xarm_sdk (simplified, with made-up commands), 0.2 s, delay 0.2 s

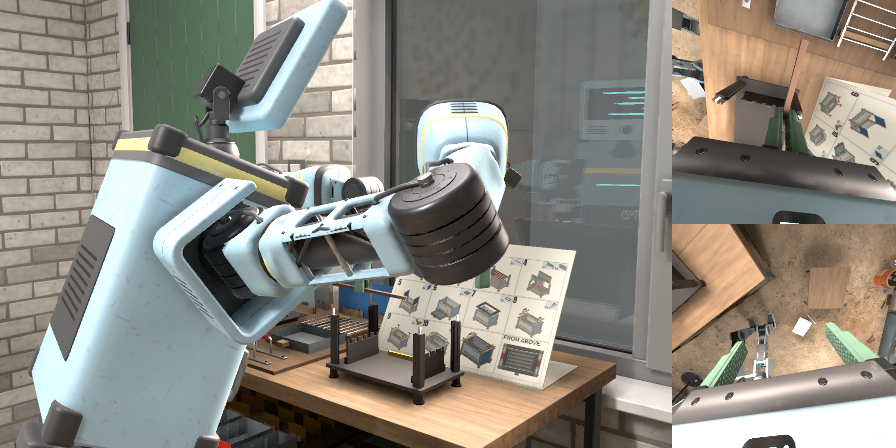R 330 -340 305, 1 0 -100, 0 -100 0, 110. L 466 169 178, 0 1 -100, 94 34 0, 6. Base. Camera -263 -1110 482, 46 88 -11, 89 -46 0
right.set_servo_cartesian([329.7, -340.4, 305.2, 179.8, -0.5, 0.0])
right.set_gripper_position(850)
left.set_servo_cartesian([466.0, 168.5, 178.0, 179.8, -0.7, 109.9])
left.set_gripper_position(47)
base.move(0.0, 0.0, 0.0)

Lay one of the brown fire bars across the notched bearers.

right.set_servo_cartesian([329.7, -340.4, 305.1, 179.9, -0.5, 0.0])
left.set_servo_cartesian([501.1, 87.5, 166.8, 179.6, -0.4, 109.9])
left.set_gripper_position(0)
base.move(-0.2, 0.0, 0.0)
